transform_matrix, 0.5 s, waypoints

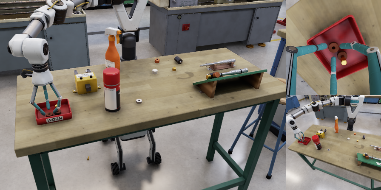R 655 -567 1021, 1 0 -100, -53 85 -1, 36, tips 0 -24 199, 21 13 199, -21 12 199. Base. Camera 1678 -504 1714, -79 29 -54, 33 94 3
matrix: -0.851 -0.526 0.007 0.655 -0.526 0.851 -0.003 -0.567 -0.004 -0.006 -1.000 1.021; gripper: 0.036; thumb: 0.000 -0.024 0.199; index: 0.021 0.013 0.199; middle: -0.021 0.012 0.199
base: 0.000 0.000 0.000

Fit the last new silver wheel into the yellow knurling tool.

matrix: -0.834 -0.508 0.218 0.647 -0.529 0.847 -0.053 -0.515 -0.157 -0.159 -0.975 1.091; gripper: 0.047; thumb: 0.000 -0.030 0.199; index: 0.025 0.015 0.199; middle: -0.026 0.015 0.199
